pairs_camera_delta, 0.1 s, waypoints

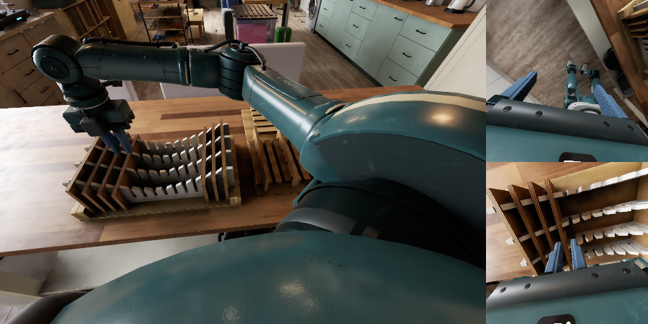R -301 -34 478, 0 66 75, 99 -9 8, 17. L -377 151 96, 0 66 75, 70 -54 47, 110. Base. Head -46 49. Camera 466, 0 -66 -75

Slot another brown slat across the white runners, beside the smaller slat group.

R: position x=+40 y=-7 z=-7 rotation rx=-0.2 ry=+0.2 rz=+0.3 | L: position x=+1 y=+0 z=+0 rotation rx=-0.2 ry=-0.2 rz=+0.1 | base forward=+0 left=+0 turn_left=-0.1
